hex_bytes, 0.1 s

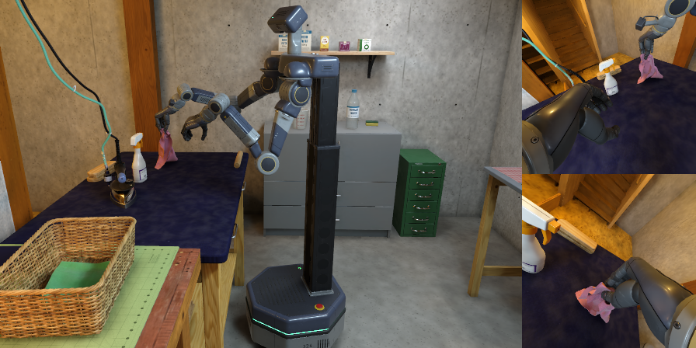R -501 454 2038, -6 100 2, -98 -7 19, 0, tips 14 38 125, 22 50 126, 4 50 126, -13 47 122, -28 49 109. L -278 405 1720, -5 89 45, 96 16 -21, 40, tips 15 -19 124, 21 -75 125, 4 -75 125, -13 -75 122, -27 -77 110. Base. Camera 1511, 0 32 95, 100 0 0

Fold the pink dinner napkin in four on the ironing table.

80B7CA7347B680A7B7FFF800800800800800800800800800800800800800800800800800800800800800944800800800800800800800800800800800800800800800800800800
